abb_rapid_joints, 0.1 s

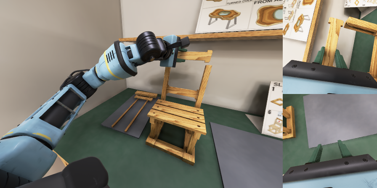R joints 104 57 -50 139 -108 96 57, 456 -214 150, 55 16 -82, 27 -96 -1, 52. L joints 133 51 -70 103 -132 56 -36, 675 242 403, 97 -20 -15, -17 -5 -98, 33. Torso joints 343. Base. Head 43 26. Camera 202 63 434, 66 61 -44, 68 -73 0
T_ROB_R: MoveAbsJ [104.0,57.3,-50.0,139.1,-108.0,95.9,57.3], vmax, fine, tool0;
T_ROB_R: g_MoveTo 51.7;
T_ROB_L: MoveAbsJ [133.1,51.3,-69.7,102.7,-132.0,55.7,-35.9], vmax, fine, tool0;
T_ROB_L: g_MoveTo 32.9;
Set_torso [342.7];
Set_base [0.0,0.0,0.0];
Set_head [43.1,26.1];

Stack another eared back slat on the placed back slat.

T_ROB_L: MoveAbsJ [132.3,51.6,-69.7,103.2,-132.7,55.4,-35.4], vmax, fine, tool0;
T_ROB_L: g_MoveTo 23.0;
Set_base [0.0,0.1,0.0];
Set_head [42.9,26.1];
